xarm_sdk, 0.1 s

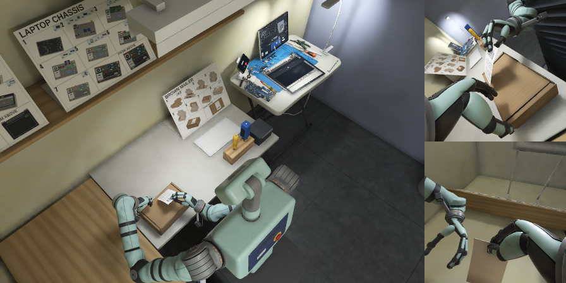R 420 79 159, 79 58 -20, 34 -15 93, 0, tips 14 38 103, 18 44 105, 7 45 104. L 489 205 124, -1 10 -99, -13 99 10, 58, tips 13 -4 104, 17 -75 105, 4 -75 105. Base. Camera -202 456 1597, 41 -42 -81, -71 -71 1
right.set_servo_cartesian([420.4, 78.8, 159.3, 102.0, -18.3, 122.5])
right.set_gripper_position(0)
right.move_thumb(13.6, 38.4, 103.1)
right.move_index(17.6, 44.2, 104.7)
right.move_middle(7.1, 45.5, 104.3)
left.set_servo_cartesian([488.7, 204.8, 124.5, 174.1, 0.3, -172.4])
left.set_gripper_position(615)
left.move_thumb(12.6, -3.7, 104.5)
left.move_index(17.2, -74.6, 105.1)
left.move_middle(3.9, -74.6, 104.8)
base.move(0.0, 0.0, 0.0)

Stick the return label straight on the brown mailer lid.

right.set_servo_cartesian([421.3, 81.7, 134.6, 102.5, -18.3, 122.5])
right.move_thumb(18.7, 71.3, 80.3)
right.move_index(15.2, 16.7, 86.9)
right.move_middle(4.2, 33.6, 97.5)
left.set_servo_cartesian([488.3, 204.6, 124.7, 174.1, 0.3, -172.4])
left.set_gripper_position(619)
left.move_index(17.1, -74.6, 105.2)
left.move_middle(3.9, -75.0, 104.8)
base.move(0.0, 0.1, 0.0)
